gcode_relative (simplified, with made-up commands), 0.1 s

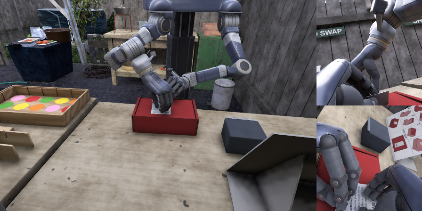R 497 -326 93, -2 1 -100, 71 70 -1, 20, tips 15 29 124, 21 64 125, 4 64 125, -13 65 121, -27 68 109. L 440 -307 111, 41 -79 -46, -56 19 -81, 0, tips 14 -37 124, 21 -51 125, 4 -50 125, -12 -47 121, -27 -49 109. Base. Camera 1088 -517 445, -83 25 -49, 28 96 2

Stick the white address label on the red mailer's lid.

T1 G91 G1 X0.0 Y0.0 Z0.0 A0.0 B0.0 C0.0 S21.0
T2 G91 G1 X0.0 Y-0.1 Z1.3 A0.0 B0.0 C0.0 S3.2
T2 M100 (thumb) 0.2 2.1 0.0
T2 M100 (index) 0.0 -2.1 -0.1
T2 M100 (middle) 0.0 -1.3 -0.1
T2 M100 (ring) 0.0 -2.1 0.0
T2 M100 (little) 0.0 -1.6 0.0
